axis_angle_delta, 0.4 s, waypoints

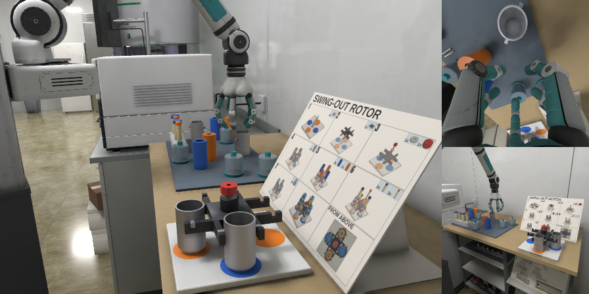R 572 -159 146, -1 -1 -100, -23 -97 1, 63, tips 0 -40 146, 38 -13 147, 23 32 146, -23 32 146, -37 -12 146. Base. Camera -87 -1059 376, 53 80 -27, 83 -56 -3

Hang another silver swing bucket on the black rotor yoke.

position: 7.4 7.3 -2.5; rotation: 0.67 -0.05 0.74 0.7; gripper: 6.4; thumb: 0.0 0.0 0.1; index: -0.1 0.0 -0.1; middle: 0.0 0.0 0.0; ring: 0.0 0.0 0.0; little: -0.1 0.0 0.0
